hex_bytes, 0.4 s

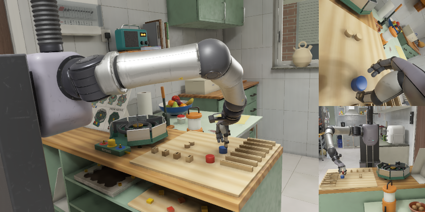R 217 339 881, 1 100 0, -10 0 99, 44, tips 13 11 104, 20 67 105, 5 67 105, -8 34 55. Base. Camera 390, -2 20 98, 100 8 0

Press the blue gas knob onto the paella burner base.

8037FF8F27E780781A73C800800800800800800800800800800800800800800800
